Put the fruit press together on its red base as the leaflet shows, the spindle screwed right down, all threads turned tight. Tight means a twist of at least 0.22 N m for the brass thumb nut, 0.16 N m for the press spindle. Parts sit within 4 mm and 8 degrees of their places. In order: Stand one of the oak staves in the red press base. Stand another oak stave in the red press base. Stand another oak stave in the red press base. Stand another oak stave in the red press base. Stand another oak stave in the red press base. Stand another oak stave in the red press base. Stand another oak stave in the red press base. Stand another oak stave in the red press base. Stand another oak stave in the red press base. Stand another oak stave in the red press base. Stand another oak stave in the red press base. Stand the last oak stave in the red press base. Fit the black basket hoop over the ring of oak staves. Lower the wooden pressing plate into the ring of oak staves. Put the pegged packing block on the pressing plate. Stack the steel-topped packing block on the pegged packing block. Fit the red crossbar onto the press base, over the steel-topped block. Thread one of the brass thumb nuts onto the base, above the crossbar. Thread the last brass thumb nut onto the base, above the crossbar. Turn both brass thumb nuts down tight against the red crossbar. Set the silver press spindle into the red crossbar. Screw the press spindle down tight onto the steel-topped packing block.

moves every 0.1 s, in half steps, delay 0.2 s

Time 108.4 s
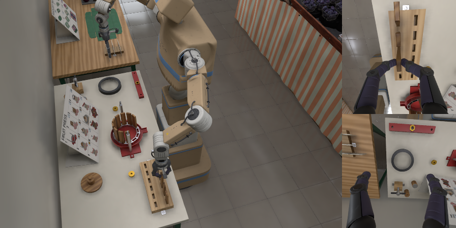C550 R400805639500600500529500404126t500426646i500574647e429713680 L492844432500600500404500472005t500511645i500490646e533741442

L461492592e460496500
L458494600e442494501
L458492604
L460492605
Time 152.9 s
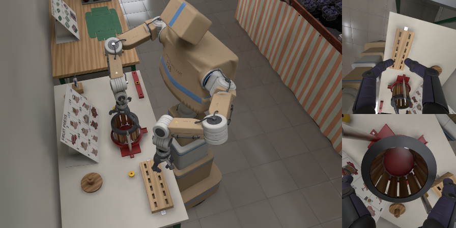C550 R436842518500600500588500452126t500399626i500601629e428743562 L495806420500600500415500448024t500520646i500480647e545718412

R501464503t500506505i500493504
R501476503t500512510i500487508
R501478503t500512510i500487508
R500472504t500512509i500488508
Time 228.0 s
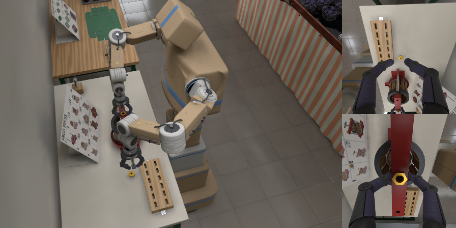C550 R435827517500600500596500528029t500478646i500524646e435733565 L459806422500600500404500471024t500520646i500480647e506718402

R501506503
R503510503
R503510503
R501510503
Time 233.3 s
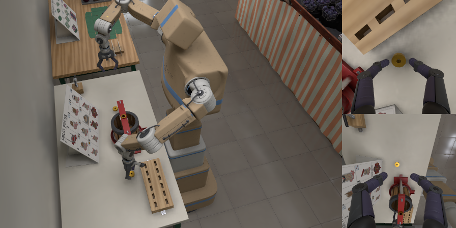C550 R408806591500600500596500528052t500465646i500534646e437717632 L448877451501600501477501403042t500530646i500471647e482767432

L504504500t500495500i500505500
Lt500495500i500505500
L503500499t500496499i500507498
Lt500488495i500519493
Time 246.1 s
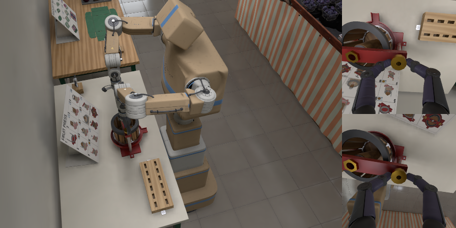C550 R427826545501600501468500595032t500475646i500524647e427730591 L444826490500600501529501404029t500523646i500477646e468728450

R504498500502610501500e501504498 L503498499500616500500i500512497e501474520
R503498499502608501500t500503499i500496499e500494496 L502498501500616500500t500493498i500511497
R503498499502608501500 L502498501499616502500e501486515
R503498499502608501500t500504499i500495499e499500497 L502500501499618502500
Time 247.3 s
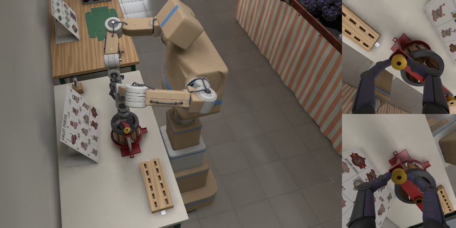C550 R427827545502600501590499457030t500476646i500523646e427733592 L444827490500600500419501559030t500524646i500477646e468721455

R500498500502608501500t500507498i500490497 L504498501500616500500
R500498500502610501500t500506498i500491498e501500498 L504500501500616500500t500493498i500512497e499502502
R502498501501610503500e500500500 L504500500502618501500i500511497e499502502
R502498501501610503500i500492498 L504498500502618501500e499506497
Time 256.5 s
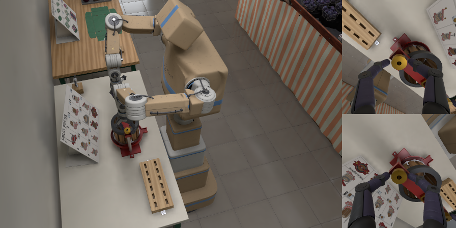C550 R427827545501600500586499449041t500471646i500528646e428724588 L444827490500600500410500544041t500529646i500472647e468732450

R503496499500384500500 L503498499500384500500e500502500
R504498500498384499500e501504498 L504498500500384500500e499502502
R502496501498386499500 L504496501500386500500e499498502
R502498501498386499500e499506504 L504498501500384500500e497504503
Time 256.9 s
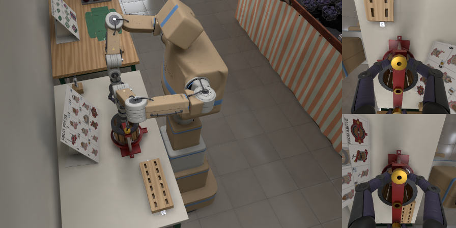C550 R427827545501600501592498538041t500471646i500529646e429721586 L444827490500600501410500456041t500529646i500472647e468734448

R502496501498386499500e498508499 L503498499500386500500e501500503
R504498500498386499500 L503498499500386500500
R504498500499386502500e501500498 L502496501500386500500e497500503
R503498499499386502500 L503498499500386500500e500498504
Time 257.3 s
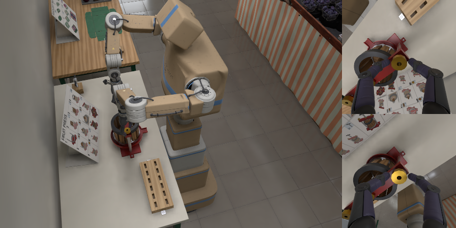C550 R427827545502600501544499590041t500471646i500529646e429721586 L444827490500600500462500407041t500529646i500472647e468734448

R502496501498384499500e499506502 L503496499500384500500e499494504
R502496501498384499500 L504496500500386500500e498502499
R502498501498386499500e497508501 L504498501500386500500e502502501
R503496499500386500500t500505500i500496500 L502498501500386500500t500495500i500505500
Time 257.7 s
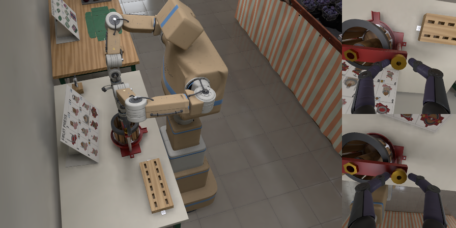C550 R427827545501600500455500589041t500471646i500529646e429721586 L444827490500600500552500414042t500529646i500472647e468733449

R503498499498386499500 L503498499500386500500e498506499
R504498501498398499500i500496500 L503498499500398500500t500495500i500505500e497500501
R502496501500478500500t500503499i500497499 L504498500500478500500t500493498i500511497
R502496501502560501500t500510497i500487496 L503496499500560500500t500487496i500520493
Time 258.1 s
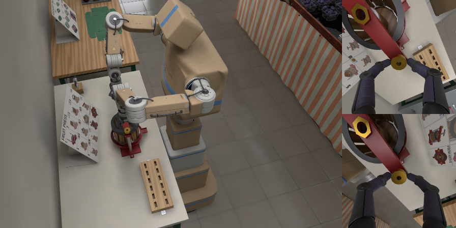C550 R427827545501600500404501528034t500474646i500525646e429720585 L444827490500600500598500479034t500525646i500475647e468735449

R502498501502606501500t500516494i500477492 L503498499500606500500t500486495i500522492
R502498501502614501500t500518494i500476491 L504496501500612500500i500520493
R502498501502614501500t500518493i500476491 L504496501502614501500t500489496i500518494
R502498501501616503500t500517494i500478492 L504496501502616501500t500490497i500517495
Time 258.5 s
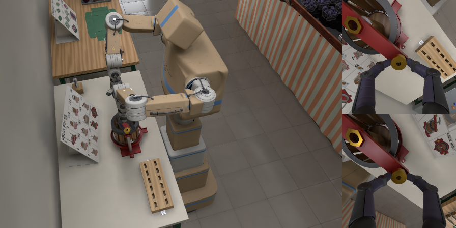C550 R427827545501600501422501563029t500476646i500522645e429721586 L444827490500600500582500442031t500523646i500476646e468732449

R502498501501614503500t500515495i500480493 L503496499500614500500i500516495
R502496501502616501500t500514496i500481494 L504496501500616500500t500491497e500474517
R502498501502616501500t500513496i500482494 L502496501500616500500i500515495
R502498501502616501500i500483494 L504496501500616500500i500514496
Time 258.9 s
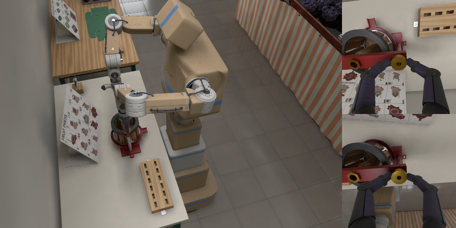C550 R427827545501600501484499599029t500477645i500523646e428726589 L444827490500600501523501403031t500524646i500476646e468728451

R504498501501614503500t500511496i500484495e499516504 L504496500499614502500
R504498500502614501500t500511497i500485496 L503496499500614500500
R503498499502614501500t500510497i500486496 L502498501500614500500e500494504
R503498499502616501500 L502496501500616500500
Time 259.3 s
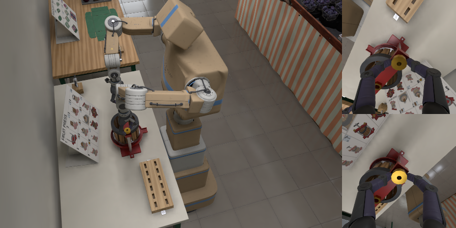C550 R427827545501600501561499579030t500477646i500523646e427730591 L444827490500600500444500417031t500524646i500477646e468723454

R504498500502614501500t500509498i500486496e500504500 L504496500500614500500e499502502
R504498500502616501500t500508498i500487496 L504498501500616500500e499504502
R503498499502612501500e498506499 L504498501502612501500t500491498i500512497
R503498499502614501500t500508498i500489497e501500498 L504496500500614500500e499500502
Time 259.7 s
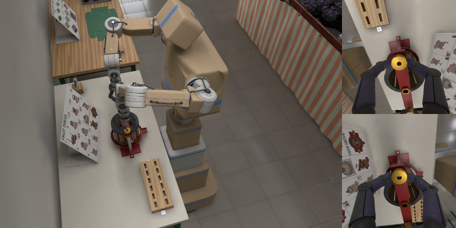C550 R427827545501600501600499498030t500477646i500524646e427733592 L444827490500600500400500495031t500524646i500477646e468721455

R503498499501614503500t500507498i500490497 L504496500500614500500t500492498e499508497
R503498499501612503500e501498498 L503498499500612500500t500492498i500510497e499506497
R503498499500614500500t500506498e500498500 L503498499500614500500t500494498i500508497e499506497
R503498499500614500500t500507498 L503498499500614500500t500495499i500506498
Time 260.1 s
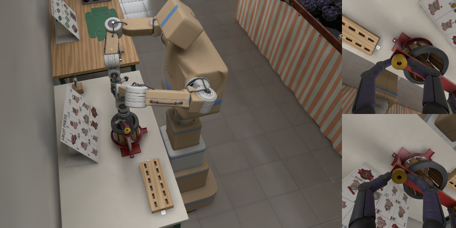C550 R427827545501600501567500426030t500477646i500524646e427733592 L444827490501600500428500570031t500524646i500477647e468721455

R503498499502616501500e501502498 L503498499500616500500t500496499i500505498e499500502
R502498501502614501500t500509497i500489497 L503498499500614500500i500506499e500502500
R502498501502614501500i500488496e501494496 L504498500502614501500t500495499i500508498e500506496
R502498501502614501500 L503498499502614501500t500494498i500509497e500504496
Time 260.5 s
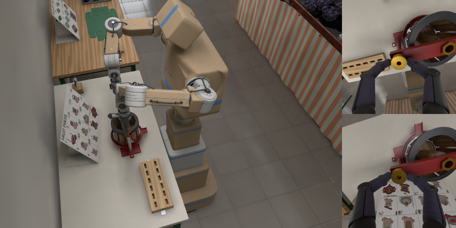C550 R427827545501600501491501400030t500476646i500523646e427734592 L444827490500600500503500600032t500524646i500476647e468721456

R502498501501614503500t500510497i500487496 L502498501500612500500
R502498501501608503500i500486496 L502498501500606500500i500508498
R502498501500568500500t500511497i500486496e497508501 L504496501500570500500i500509498
R502498501500526500500 Lt500492498i500513497
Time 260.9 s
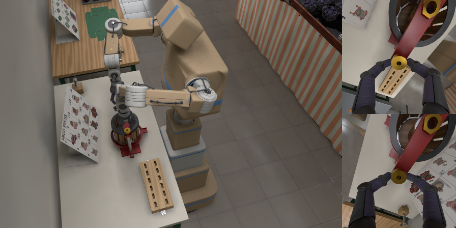C550 R427827545501600501421501439030t500476646i500523646e427734592 L444827490500600500575500567031t500524646i500476646e468721456

Li500514496
hold
Rt500508497i500490497 L502498501500500500500t500495498i500510497
R502498501500500500500t500503499i500497499 L502498501500502500500t500498499i500503499
R502498501500496500500t500499500i500501500 L502496501500496500500t500501500i500499500
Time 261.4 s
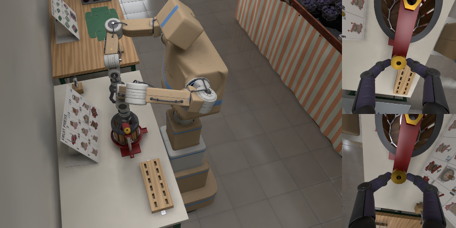C550 R427827545501600501410501457030t500476646i500523646e427735592 L444827490500600500587500550030t500523646i500476647e469719457

R502498501500458500500t500497500i500503500 L502496501500458500500t500503500i500497500
R502498501498414499500t500497500i500504500 L502498501500414500500t500504500i500496500
R503496499498388499500i500503500 L503498499500388500500
R504496500498384499500t500498500e501476492 L503498499499384502500
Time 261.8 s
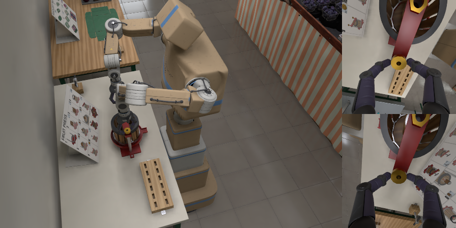C550 R427827545501600501415501447034t500474646i500525646e427735592 L444827490500600500581500558034t500525646i500474647e469720457

R504498500500386500500 L505498498499386502500t500501500
R503496499500384500500i500501501 L504498500500386500500t500501500
R504498500498386499500 L504498500500386500500
R502496501498384499500 L503496499500384500500
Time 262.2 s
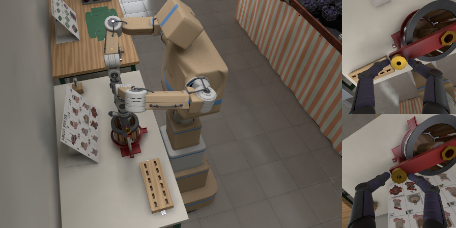C550 R427827545501600500480501402039t500471646i500527646e427731591 L444827490500600500513500599040t500528646i500472647e468725453

R502498501498388499500e504478489 L502498501500388500500
R503496499498384499500 L502498501500384500500
R504496500500386500500 L503498499500386500500
R504496500500386500500 L504496500500386500500e501508498
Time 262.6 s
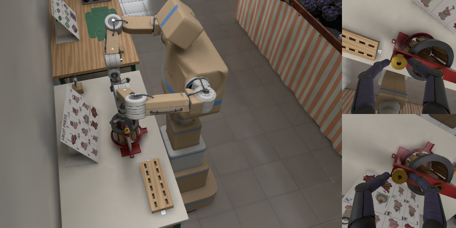C550 R427827545501600500559499419041t500471646i500528647e428727589 L444827490500600500436500577041t500529646i500471647e468731450

R503498499498386499500 L504498500500386500500
R502498501498386499500 L502498501498386499500e496500505
R502498501498388499500e503494493 L503498499500386500500e499502504
R502496501498386499500e501502498 L502496501500386500500e497498503
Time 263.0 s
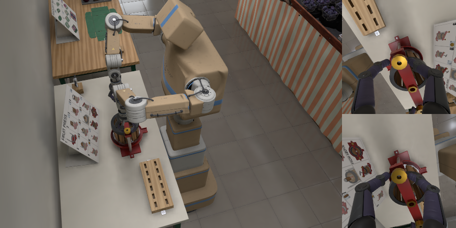C550 R427827545502600500600498498040t500471646i500528647e429723587 L444827490500600501400500495041t500529646i500471647e468734448

R504496501500384500500e499502502 L504498500500384500500e497504501
R504498501500384500500e498506499 L503498499500384500500e502498501
R503498499498384499500 L503498499500384500500
R503498499498386499500e501498496 L503496499500386500500e497500503
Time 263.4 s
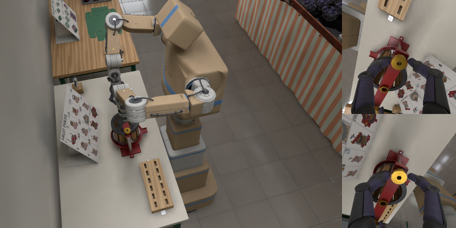C550 R427827545501600501569498572040t500471646i500528647e429722586 L444827490500600500436500423041t500529646i500471647e468734449

R503496499497386501500e500502500 L504498500500386500500e499498502
R504496501498386499500 L504496501500386500500e500496504
R504498501498386499500e499502502 L504498501500386500500e497502501
R503498499498386499500 L503498499500388500500e499500502
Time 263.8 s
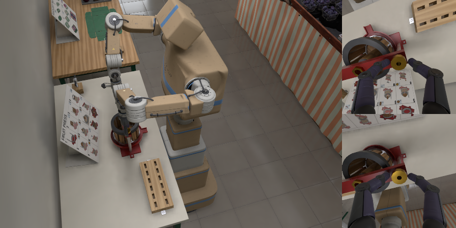C550 R427827545501600501504499600040t500471646i500528647e429721586 L444827490500600500503500400041t500529646i500471647e468734449

R503498499498386499500e498506499 L503498499500386500500
R503496499500384500500t500505500i500495500 L503498499500384500500t500496500i500505500e499500502
R502498501498386499500 L503498499500386500500
R502496501498400499500t500501500i500499500 L502496501499400502500t500496500i500505500
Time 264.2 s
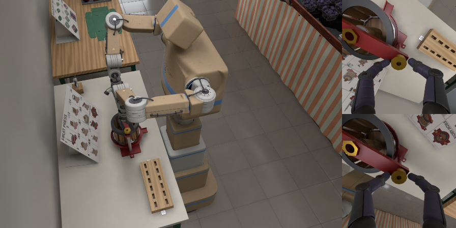C550 R427827545501600501429501571040t500471646i500528647e429721586 L444827490500600500575500434041t500529646i500471647e468734449

R502496501500476500500t500507498i500489497 L504496500500474500500t500493498i500511497
R502498501502560501500t500513496i500482494 L504498500500560500500t500486495i500522492
R502498501501604503500t500516494i500476491 L504498500500604500500t500483494i500527489e498476506
R504498501501614503500t500514495i500480492 L504498501500614500500t500486496i500523491
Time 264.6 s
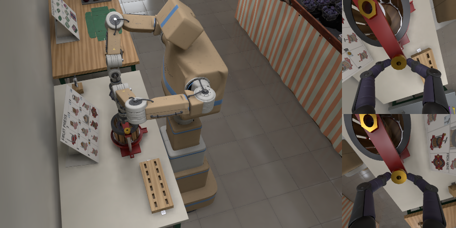C550 R427827545501600501402501522033t500474646i500524647e430719585 L444827490500600500599500485032t500524646i500476647e468736448

R504498501499616502500t500513496i500481494 L504496501500616500500
R503496499500616500500i500482494 L504496501502616501500t500488496i500521493e500474511
R503496499502614501500t500512497i500483495 L504498501502614501500t500489497i500519494
R503498499502616501500t500511497i500484495 L504498500500616500500t500490497i500517495
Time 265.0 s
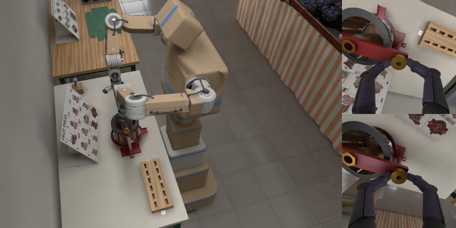C550 R427827545501600500454500589029t500476645i500522646e428724588 L444827490500600500552500415029t500523645i500477646e468731450

R503498499502614501500t500510497i500485495 L504496500500614500500t500491497i500515495
R502498501502612501500t500508498i500486496 L504498500500614500500t500492498i500513496e501472520
R503498499502614501500t500507498i500488496 L504498500500614500500t500493498i500512496
R503498499502614501500t500506499i500489497 L504498500500612500500i500511497e501484515
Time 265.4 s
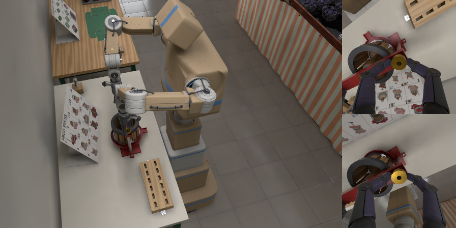C550 R427827545501600501535499594030t500477646i500523646e427729590 L444827490500600500472500404030t500524646i500477646e468726452

R503498499502614501500i500490497 L503498499500612500500t500493498i500510497e500496506
R503498499502614501500t500505499 L503498499500614500500t500493498e499502502
R503498499502614501500i500491497e501500498 L504498500500616500500e499502502
R503498499502612501500t500504499i500492498 L504498500500614500500e499504502
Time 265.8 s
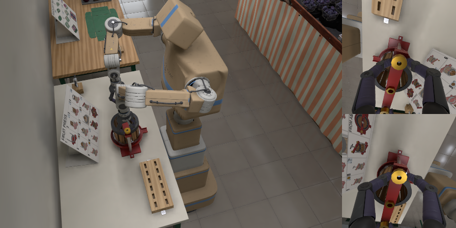C550 R427827545502600501593498538030t500477646i500524647e427733592 L444827490500600500410500455030t500524646i500477646e468722455

R503498499502616501500t500503499e500496496 L503498499500616500500e500506496
R503498499502614501500e499498497 L503498499500612500500
R503498499502616501500 L503498499500616500500e499502502
R504498501502614501500e501502498 L504498500500616500500e499508497
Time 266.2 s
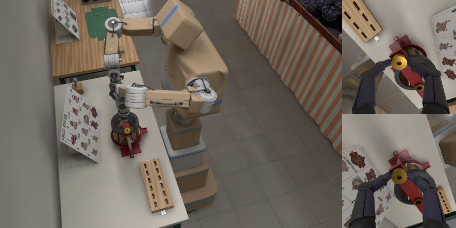C550 R427828545502600500595499469031t500477646i500524647e427733592 L444827490500600500403500525030t500524646i500477646e468722455

R502498501502614501500t500505499i500491498 L504498500500614500500e499508497
R503498499502614501500e501498496 L503498499500614500500e499502502
R502498501502612501500e501498498 L502498501500612500500e499502502
R504498501502614501500i500492498 L504498500500614500500
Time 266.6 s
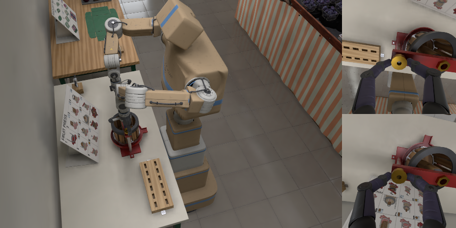C550 R427828545502600501532500405031t500476646i500523647e427734592 L444828490500600500462500593030t500524646i500477646e468722455

R504498501502616501500t500504499i500493498e500502500 L504498500500616500500e499500502
R502498501501614503500t500503499i500494499 L502498501500614500500t500492498i500512497
R503498499501614503500i500495499e498508499 L503498499500614500500
R504498500500608500500 L504498500500606500500
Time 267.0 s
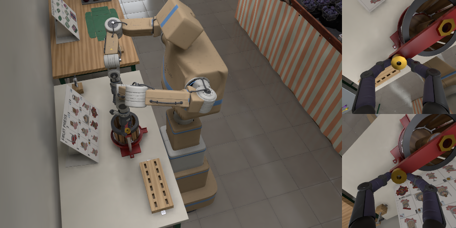C550 R427828545501600501452501412031t500476646i500523647e427734592 L444828490500600500542500591030t500524646i500477646e468721456

R504498500500570500500i500496499 L504498500500570500500
Lt500494499i500511497
R503498499500504500500i500495498 L503498499t500495499i500510497
Rt500504499i500494498 Lt500496499i500509498
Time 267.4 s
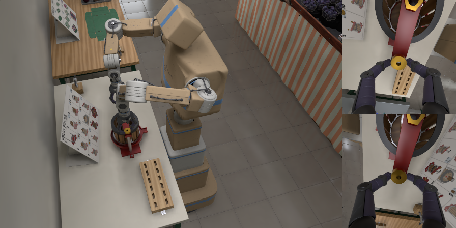C550 R427828545501600500410501456031t500475646i500523647e427736593 L444828490500600500587500550030t500523646i500476647e469718459

Rt500503499i500495499 Lt500497499i500506498
R503496499500502500500t500501500i500499500 L503498499500502500500t500499500i500502500
R503496499500496500500t500499500i500501500 L504498500500496500500t500501500i500499500
R503498499500458500500t500497500i500503500 L503498499500458500500t500503500i500497500
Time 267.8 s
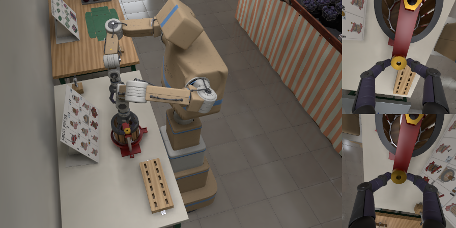C550 R427828545501600500410501456031t500475646i500523646e427736593 L444828490500600500587500550031t500524646i500476647e469718459

R504498501500414500500t500496500i500505500e501484492 L503498499500414500500t500504500i500496500
R504498501500390500500i500504500 L502498501499390502500
R503496499498384499500 L503498499499384502500t500502500
R503496499498388499500e502478490 L503496499500388500500
